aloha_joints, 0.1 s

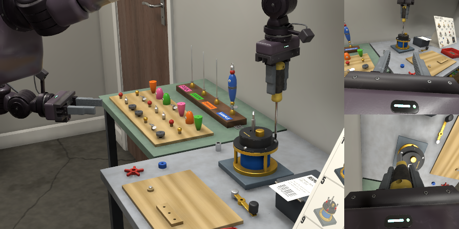R joints 122 54 -140 68 -75 26 16, 525 -499 236, 0 0 -100, -99 12 0, 33. L joints -28 31 -38 121 -13 11 1, 296 -76 162, 50 -87 0, -87 -50 0, 49. Torso joints 784. Base. Camera -629 -1207 693, 69 63 -36, 67 -75 -4
[-0.488, 0.540, -0.660, 2.106, -0.225, 0.192, 0.025, 0.45, 2.133, 0.939, -2.451, 1.183, -1.310, 0.449, 0.282, 0.30, 0.784, 0.000, 0.000, 0.000]

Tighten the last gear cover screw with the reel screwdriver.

[-0.488, 0.540, -0.661, 2.106, -0.225, 0.192, 0.025, 0.45, 2.132, 0.942, -2.447, 1.184, -1.315, 0.444, -0.218, 0.00, 0.784, 0.000, 0.000, 0.000]
